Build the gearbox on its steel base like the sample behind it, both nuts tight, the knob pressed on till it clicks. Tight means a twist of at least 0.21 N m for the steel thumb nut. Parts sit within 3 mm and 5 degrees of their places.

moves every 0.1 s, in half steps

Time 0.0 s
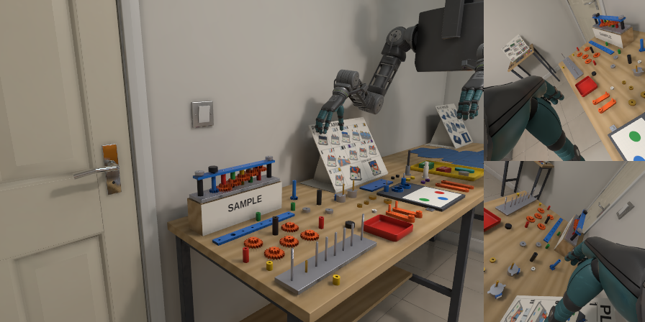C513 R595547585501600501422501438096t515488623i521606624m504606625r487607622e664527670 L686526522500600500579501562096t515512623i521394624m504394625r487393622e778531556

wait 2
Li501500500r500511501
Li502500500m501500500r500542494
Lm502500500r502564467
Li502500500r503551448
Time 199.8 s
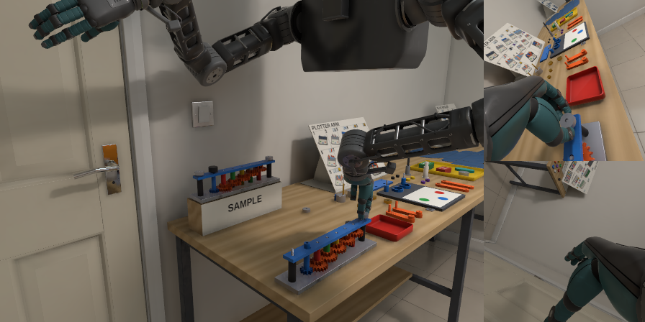C513 R423478417413544523483516403096t515488623i521606624m504606625r487607622e478485511 L585586465499600500444500417020t515471624i524435625m506437625r490457556e632507394

L502504502500618500500
L502504502498618500500
L502504502498618500500
L502504502498610498500t501490497i499506498
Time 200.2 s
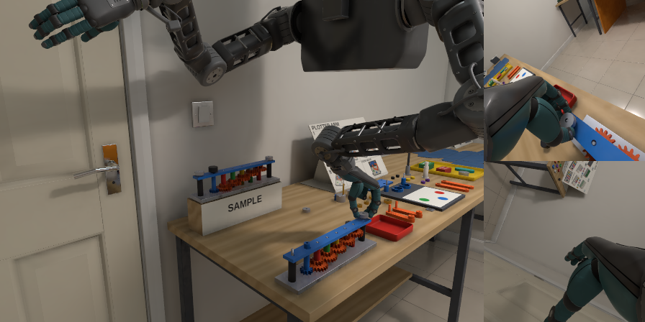C513 R423478417413544523483516403096t515488623i521606624m504606625r487607622e478485511 L585586465499600500401499486020t516471624i524435625m506437625r490457556e610512399

L500504500498572498500t500497500i500502500m500501500
Lt500501500i500499500m500499500
L500502498500506500500t500504500i500498500m500497500
Lt500505500i500495500m500494500
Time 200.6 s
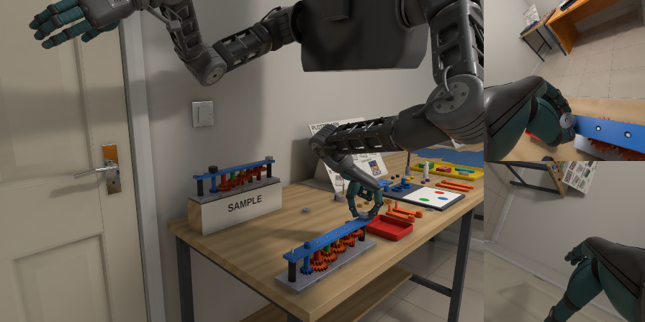C513 R423478417413545523483516403096t515488623i521606624m504606625r487607622e478485511 L585587465500600500402500518024t516472624i524433626m506435625r490457556e603512401

Lt500506500i499495500m500492500r500502504
Lt499504500i499497500m500495500r500503506
Lr500503507
Lr500501506
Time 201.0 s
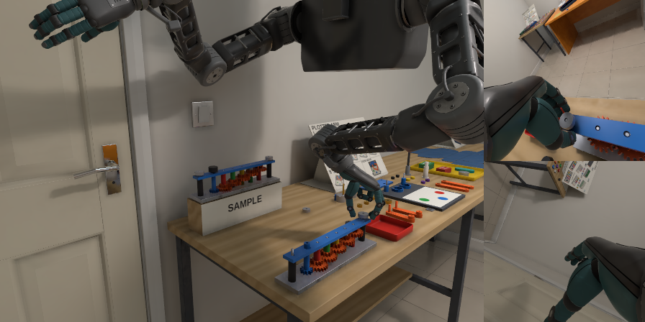C513 R423478417413545523483516403096t515488623i521606624m504606625r487607622e478485511 L585587465500600500402500518034t515478624i524428626m506429625r490460562e603512401

L500496500
L500492500
hold
hold
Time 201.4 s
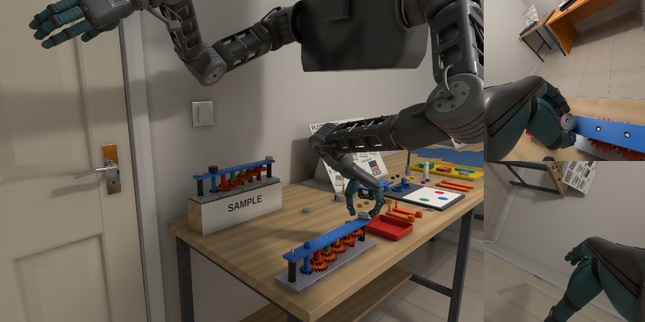C513 R423478417413545523483516403096t515488623i521606624m504606625r487607622e478485511 L585586465500600500402500518035t515478624i523428626m506429625r490460565e603512401

hold
L502500500
L503498497500492500500
L503498497500454500500
L502500498500412500500
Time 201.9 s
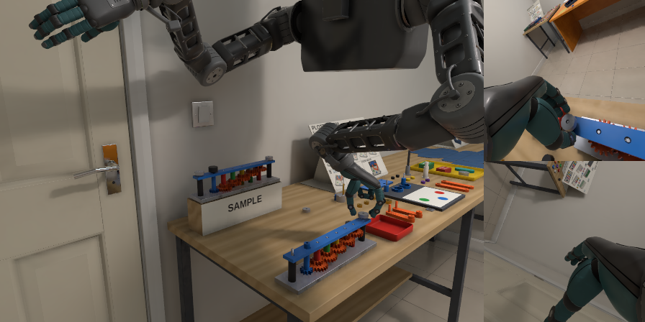C513 R423478417413545523483516403096t515488623i521606624m504606625r487607622e478485511 L585585465500600500400500506035t515478624i523428626m506429625r490460566e606512400

L502502498500388498500
L500502498500384500500
L498500500500384500500
L500500500500384500500
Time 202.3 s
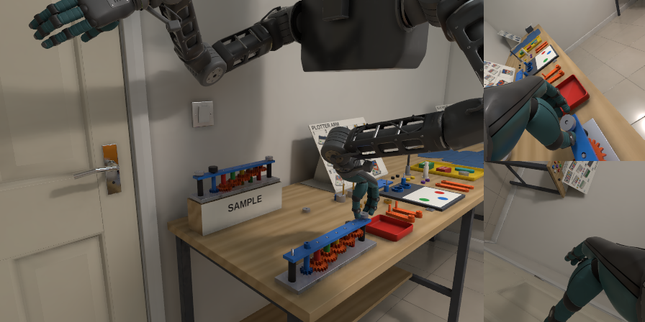C513 R423478417413545523483516403096t515488623i521606624m504606625r487607622e477485511 L585586465500600499427500431035t515478624i523428626m506429625r490460566e626509395

L500500498502382502500
L500500498500382502500
L500500498500384502500
L500500502500392502500t500495501i500506500m500506500
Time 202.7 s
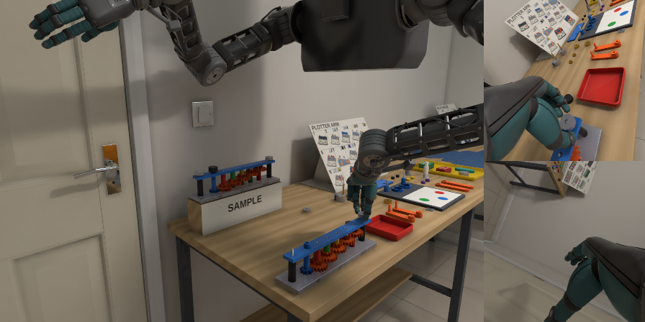C513 R423478417413545523483516403096t515488623i521606624m504606625r487607622e477485511 L585586465501600499503499400035t515478624i523428626m506429625r490460566e648500395

L502502502502430502500t500499500i500501500m500501500
L500502502t501494499i500503499m500503499r500500499
L496504501500496502500t500495500i500506500m500505500r500500501
L498502500498508502500t500497500i500505500m500504500
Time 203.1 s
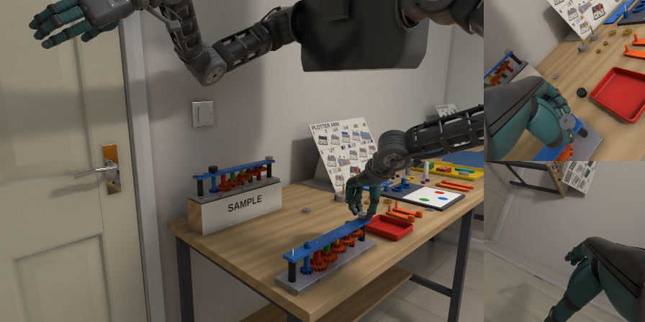C513 R423478417413545523483516403096t515488623i521606624m504606625r487607622e477485511 L585586465500600500533500406025t515473624i524433625m506433625r490460565e655497396

L502502502500546500500t500503500i500504500m500504500r500500501
L500502502500588500500t500499500i500502500m501500500
L498500500500612500500t501493499i500504499m500503499r500500498
L500498502500618500500t501487497i499506498m500505498r500500497e390540496
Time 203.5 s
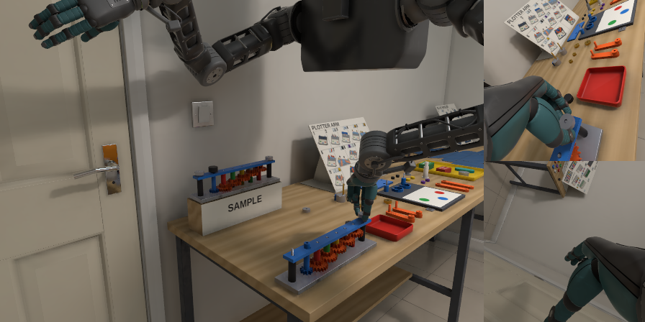C513 R423478417413544523483516403096t515488623i521606624m504606625r487607622e478485511 L585587465500600500482500402023t515473624i524435626m507435625r490460566e643502394

L500498502500618500500t501486496i499508497m499506497r500500497
L500498502500618498500t500486496m500506498r500500497
L500498502500618498500i499508498m500506498r500500497
L500498502500618498500r500500497
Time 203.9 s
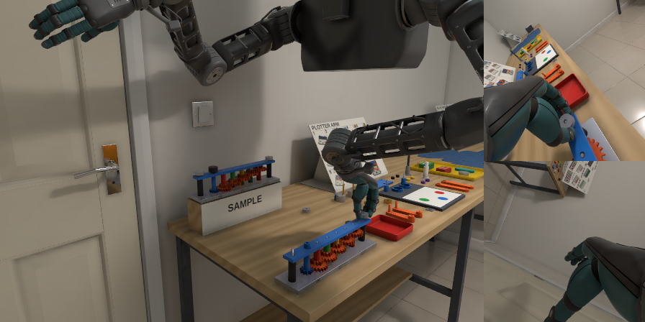C513 R423478417413544523483516403096t515488623i521606624m504606625r487607622e478485511 L585587465499600500415500447020t516472624i524436625m506437625r490460562e621509396

L502496502500618500500r500500497
L503496503498618500500
L503498503498618500500t499486496r500499497
L501498504500618500500e386484530
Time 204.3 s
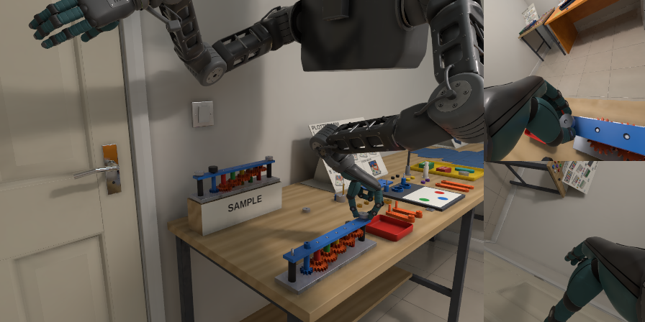C513 R423478417413544523483516403096t515488623i521606624m504606625r487607622e478485511 L585587464499600500404499528020t517472624i524436625m506437625r490460559e601512401

L501496504500618500500
L501496504498610500500t498490498i499505499m500504499r500499499
L503496503498572500500t500497499i500502499m500502499r500500501
Lt500502500i500499500m500499500
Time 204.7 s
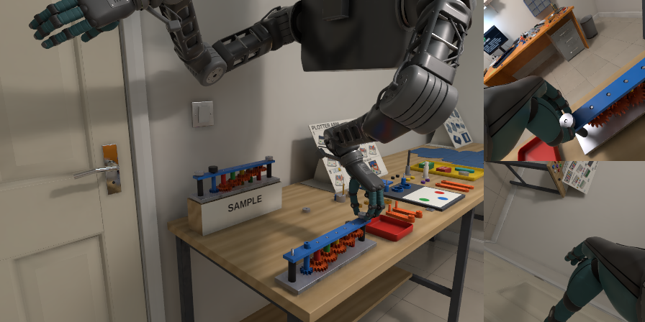C513 R423478417413544523483516403096t515488623i521606624m504606625r487607622e478485511 L585586464500600499446500584021t516471624i524435626m506436625r490458557e583508407

Lt500504500i500498500m500497500
Lt500505500i500496500m500495500
Lt499505500i499494500m500494500r500501504
Lt499503500r500501506
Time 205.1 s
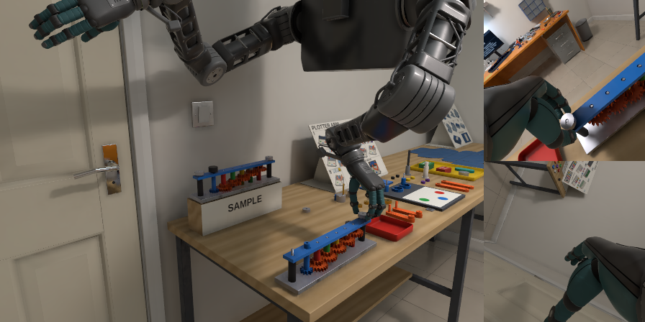C513 R423478417413545523483516403096t515488623i521606624m504606625r487607622e478485511 L586586465500600500448500585031t516477624i524431626m506431625r490459559e583508407

Li499498500r500501506
Lr500500504
L500498500
L500496500
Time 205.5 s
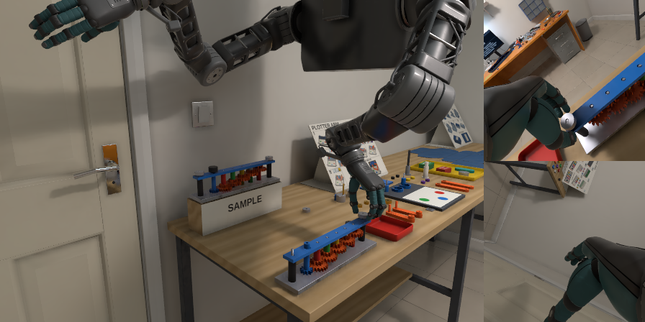C513 R423478417413545523483516403096t515488623i521606624m504606625r487607622e478485511 L586586465500600500448500585034t516478624i523429626m506429625r490460565e583508407

Lr500500501
hold
hold
L500500498
L499500496500494500500
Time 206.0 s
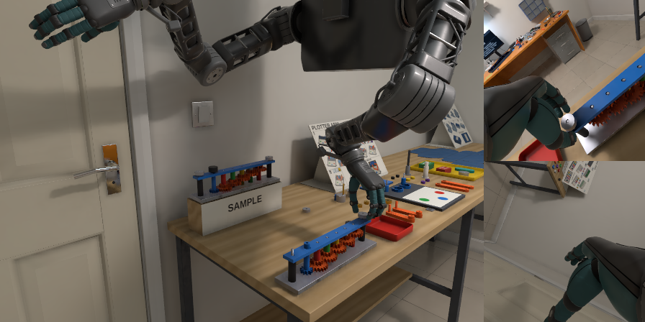C513 R423478417413545523483516403096t515488623i521606624m504606625r487607622e478485511 L586586464500600500447500585034t516478624i523429626m506429625r490460566e583507407

L499500496500454500500
L500500498502410500500
L500502500502388498500
L500502500500384498500
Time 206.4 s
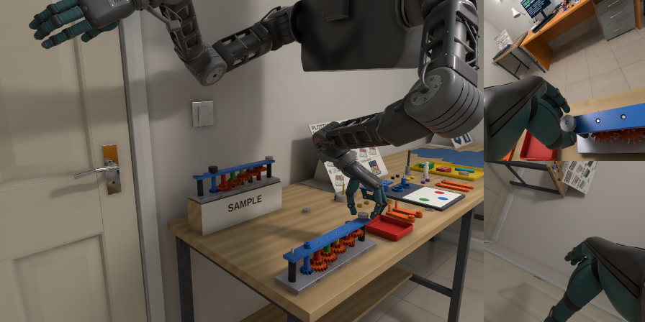C513 R423478417413545523483516403096t515488623i521606624m504606625r487607622e478485511 L586586464500600500407500538034t516478624i523429626m506429625r490460566e593509402

L500500500500384500500
L500500498500384500500
L500500498500386500500
L500500500500386500500e600480469
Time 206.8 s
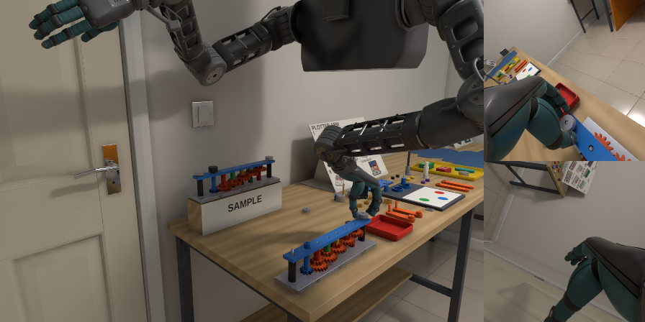C513 R423478417413545523483516403096t515488623i521606624m504606625r487607622e478485511 L585586464500600499410500456034t516478624i523429626m506429625r490460566e613509396

L500500500500384500500
L500500500502384502500
L500500500502386502500
L500500500500386502500
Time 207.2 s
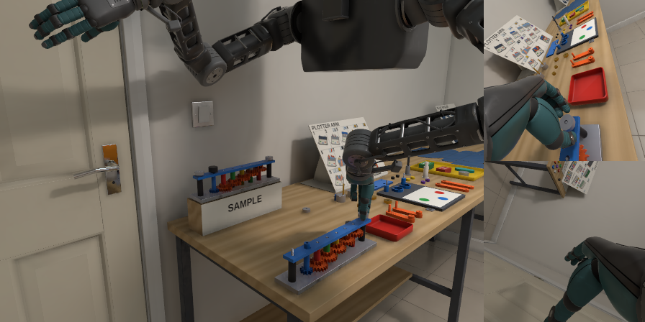C513 R423478417413545523483516403096t515488623i521606624m504606625r487607622e477485511 L585586464501600500472500404034t516478624i523429626m506429625r490460566e635503392

L500500500500384502500
L500500502500392502500t499495500i500506500m500505500
L501502504500432502500t499490500
L499504506501474504500i500506500m500505500
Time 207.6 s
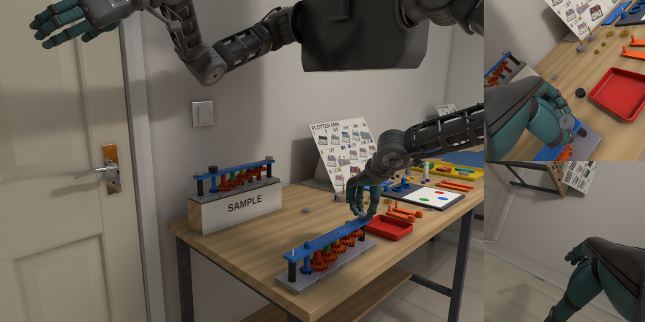C513 R423478417413545523483516403096t515488623i521606624m504606625r487607622e477485511 L585586465501600500533499406024t515473624i523433626m506433625r490460566e653496394

Lt500496500i500506500m500505500
L500502502500508502500t500502500i500501500m500505500
L500502502500548500500t501495498i500504498m500501499
L500502500500590500500t502488497i499505498m500502498r500500497
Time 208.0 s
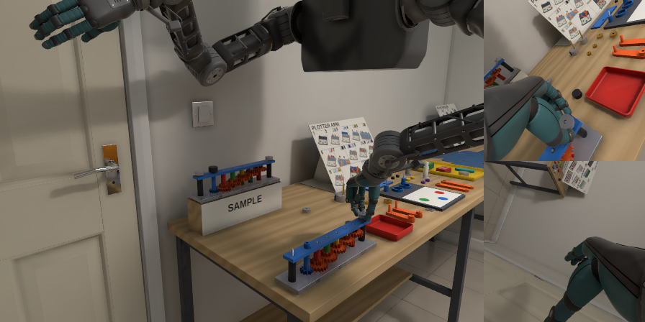C513 R423478417413545523483516403096t515488623i521606624m504606625r487607622e477485511 L585587465500600500513500401022t515472624i524435625m506435625r490460566e650497393

L498500500500612500500t502483496i499507498m500504498
L498498502500618500500t500485496m500505498r500500497
L501498504500618500500i499508498r500500497
L501498504500618498500t499487496r500500497e382532512
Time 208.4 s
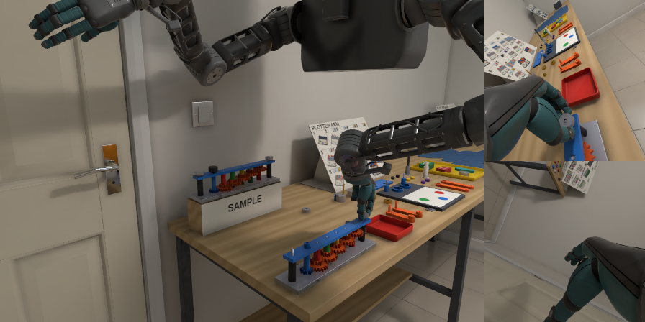C513 R423478417413544523483516403096t515488623i521606624m504606625r487607622e478485511 L585587465499600500436499423020t516471624i524435625m506435625r490460562e630505392

L501498504500618498500m500505498r500500497
L501498504500618498500
L503498503500618500500r500499497
L503498503500618500500
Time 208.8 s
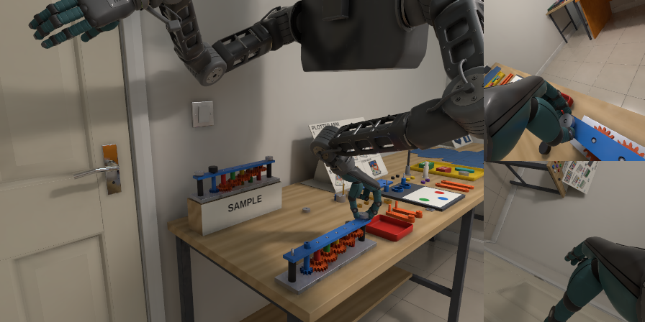C513 R423478417413544523483516403096t515488623i521606624m504606625r487607622e478485511 L585587464500600500400500497020t516471624i524436625m506436625r490459558e607509397

L503496503498618500500
L503496503498618500500r500499498
L502498502500620500500
L502498502500612500500t499489498i499505499m500503499r500499499
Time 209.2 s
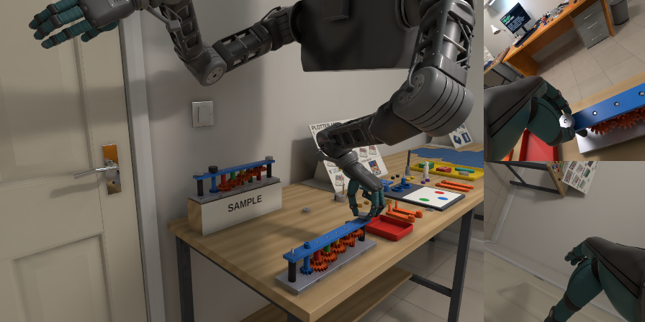C513 R423478417413544523483516403096t515488623i521606624m504606625r487607622e478485511 L585587464500600500431500572020t516471624i524436625m506436625r490458556e589509404

L502496502498572500500t500496499i500502499m500501499r500500501
Lt500501500i500499500m500499500r500501501
L502498502500506500500t500503500i500497500m500497500r500501501
Lt500505500i500495500m500495500
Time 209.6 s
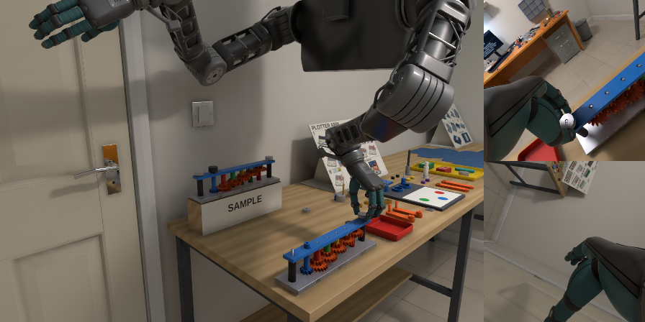C513 R423478417413545523483516403096t515488623i521606624m504606625r487607622e478485511 L586586464500600500448500585025t516473625i524433626m506433625r490459557e582507407

Lt499506500i499494500m500495501r500501504
Lt499504500r500501506
Li500499500m500498500r500501506
Lr500500505
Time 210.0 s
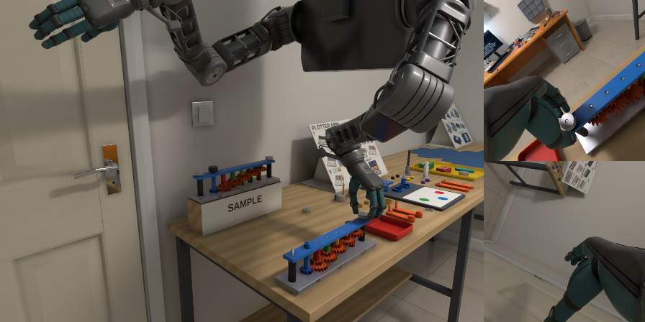C513 R423478417413545523483516403096t515488623i521606624m504606625r487607622e478485511 L586586464500600500448500585034t515478625i524428626m506429625r490460563e582507407

L500498498
L499496496500492500500
L500496498500452500500r500500501
L500498500500410498500
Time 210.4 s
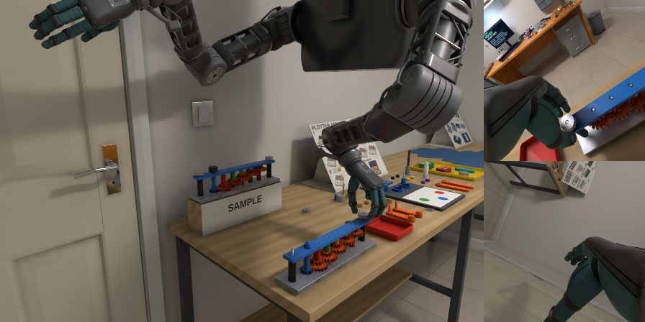C513 R423478417413545523483516403096t515488623i521606624m504606625r487607622e478485511 L585586464500600500430500572034t515478625i524429626m506429625r490460566e585508405

L500500500500388498500
L500500498500384500500
L500500498500384500500
L500500498500386500500
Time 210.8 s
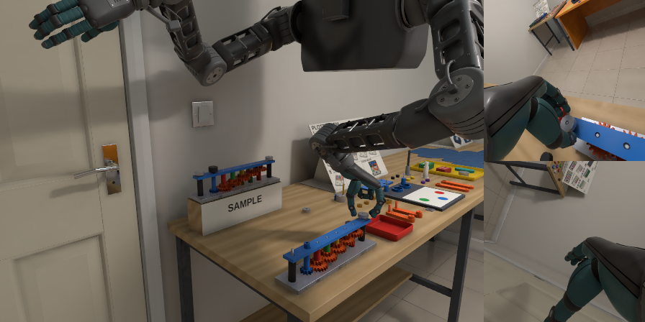C513 R423478417413545523483516403096t515488623i521606624m504606625r487607622e477485511 L585586464500600499400500496035t515478625i524429626m506429625r490460566e602510399

L500502500500386500500
L500502500502384500500
L500500500502384502500
L500500500500386502500
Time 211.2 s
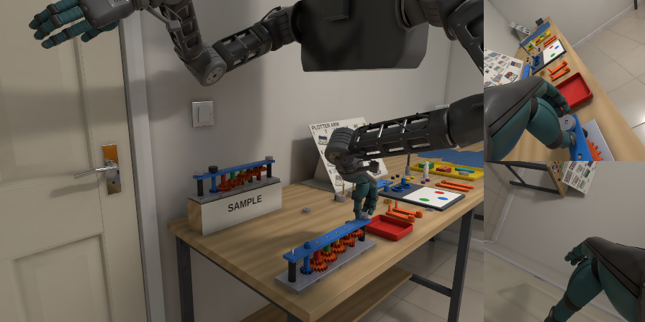C513 R423478417413545523483516403096t515488623i521606624m504606625r487607622e477485511 L585586465500600499436500423035t515478625i524429626m506429625r490460566e624507393

L500500500500386502500e608460486
L500500500500384502500
L500500500500384502500
L502500502502392502500
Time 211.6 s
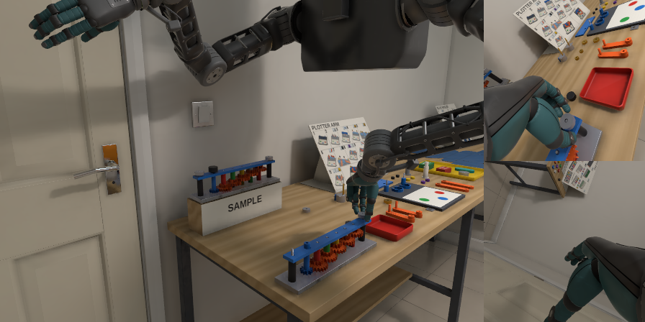C513 R423478417413545523483516403096t515488623i521606624m504606625r487607622e477485511 L585586464501600499514499401035t515478625i524429626m506429625r490460566e646498392

L501498504502432502500
hold
hold
L500500500500500502500
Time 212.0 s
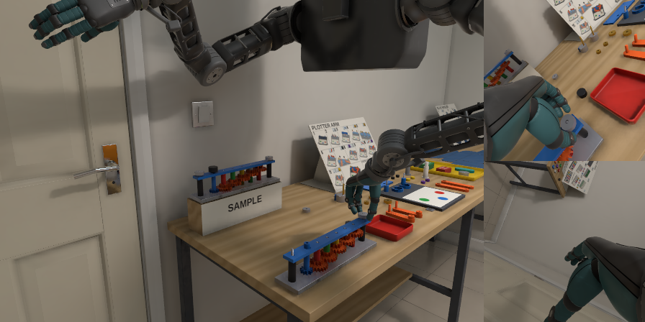C513 R423478417413545523483516403096t515488623i521606624m504606625r487607622e477485511 L585586465501600500533500406035t515478625i524429626m506429625r490460566e653496394

hold
hold
L498502502t500494500i500506500m500505501
L498504502m500510501
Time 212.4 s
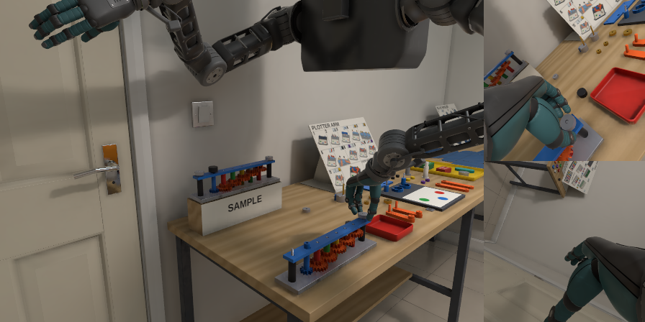C513 R423478417413545523483516403096t515488623i521606624m504606625r487607622e478485511 L585586465500600500534500406029t515476625i524432626m506431626r490460566e653495394

L498504502i500506500m500505500
L500502502498508500500i500506500m500505500
L500502500498546500500t500495499i499502499m500501499
L500502500500588500500t501491497i499503498m500503498r500500497
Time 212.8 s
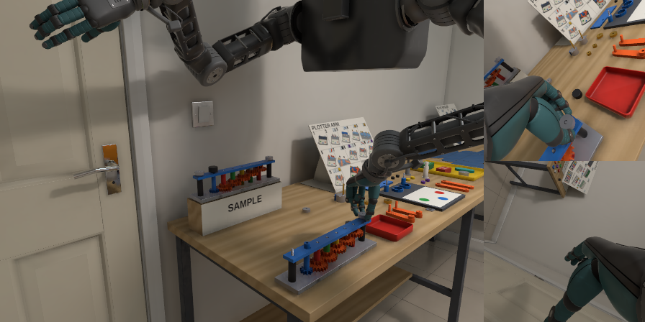C513 R423478417413545523483516403096t515488623i521606624m504606625r487607622e478485511 L585587465500600499513499401023t515473625i524435626m506436626r490460566e650497393

L498500500500612500500t501488497i499504498m500504497
L500498502500618500500t500489497i499506498m500505498r500500497
L500498502500618498500t500488497i499507498r500500497
L500498502500618498500i499507498r500500497
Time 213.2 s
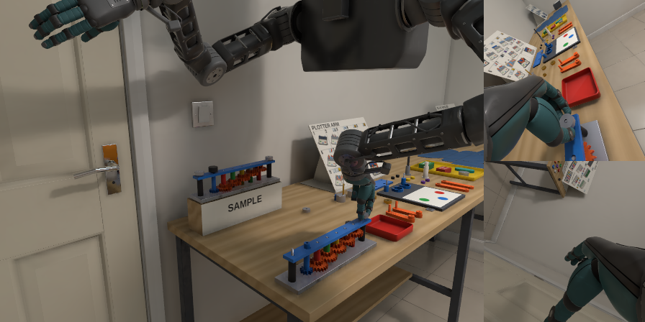C513 R423478417413544523483516403096t515488623i521606624m504606625r487607622e478485511 L585587465499600500435499424021t516471624i524435625m506436625r490460562e630505392

L500498502500618498500t500487496i499508498m500506498r500500497
L502498502500618498500r500500497
L502496502500618500500e390512529
L502496502500618500500r500499498
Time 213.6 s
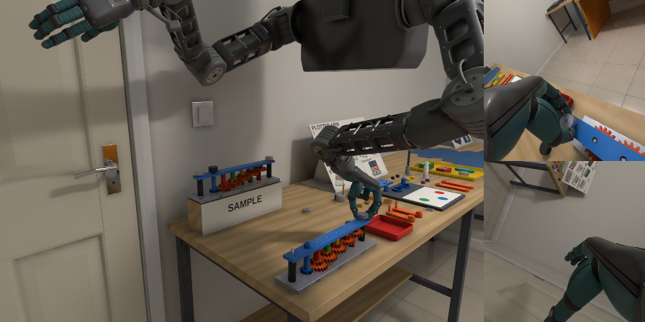C513 R423478417413544523483516403096t515488623i521606624m504606625r487607622e478485511 L585587465500600501400500497020t516472624i524436625m507437625r490460558e607509397

L500498502498618500500
L500498502498616500500
L500496502500616500500t499487497i499507498r500499499
L500496502500610500500t499490498i499505499m500504499
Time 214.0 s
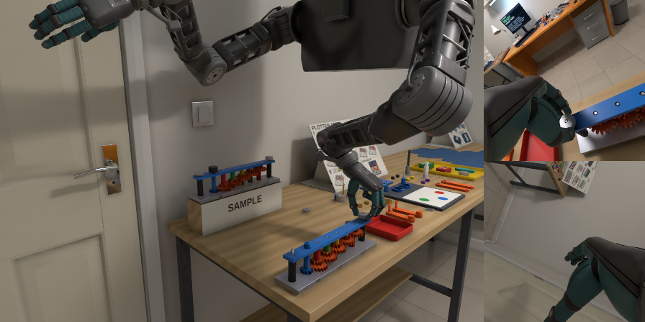C513 R423478417413545523483516403096t515488623i521606624m504606625r487607622e478485511 L586587464500600500431500572020t516471624i524436625m507437625r490458557e588509404

L500496502498572500500t500497499i500502499m500501499
Lt500501500i500499500m500499500r500501501
L500498500500504500500t500504500i500497500m500497500
Lt500505500i500495500m500495500
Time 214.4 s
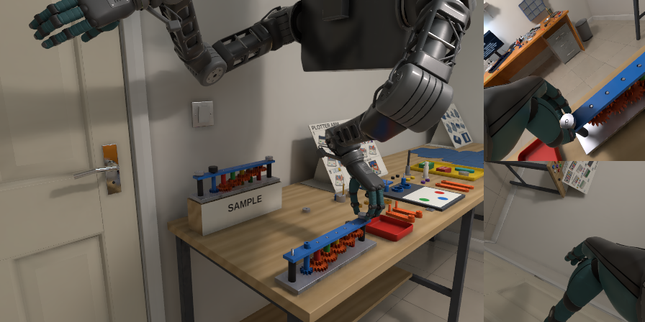C513 R423478417413545523483516403096t515488623i521606624m504606625r487607622e478485511 L586586464500600500448500585025t516474624i524433625m507434625r490459558e582507407

hold
Lt500502500m500496500r500500502
Lt499501500i499499500r500501505
Lr500501506
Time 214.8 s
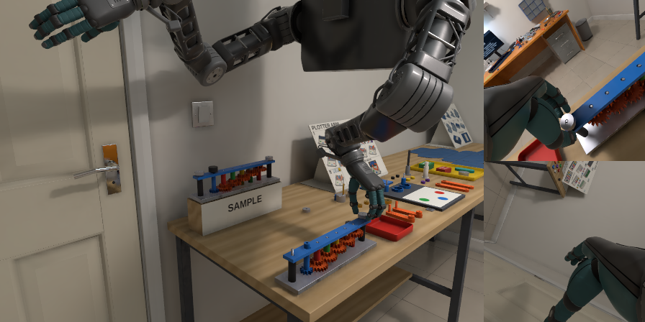C513 R423478417413545523483516403096t515488623i521606624m504606625r487607622e478485511 L585586464500600500448500585033t516477624i524429625m507429625r490460561e582507407

L500498500r500500505
L500496498500492500500m500499500r500500503
L500496498500454500500r500500502
L500498500500412500500
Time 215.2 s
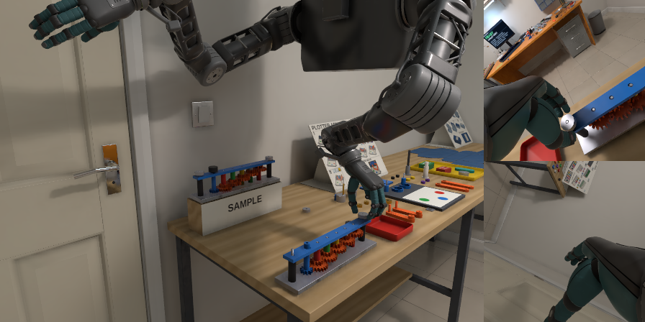C513 R423478417413545523483516403096t515488623i521606624m504606625r487607622e478485511 L585586464500600500431500572033t515477624i523429625m507429625r490460565e584507406

L500500500500388500500r500500501
L500500498500384500500
L500500498500384500500
L500500498502384500500
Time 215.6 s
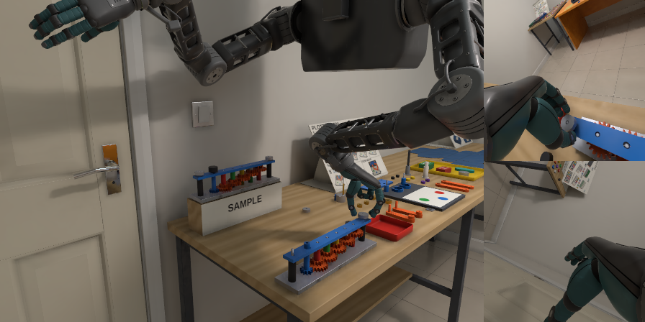C513 R423478417413545523483516403096t515488623i521606624m504606625r487607622e478485511 L585586464500600499400500496033t515477624i523429625m507428625r490460566e602509399

L500500500502384500500
L500502500500386500500
L500502500500386500500
L500500500500386502500
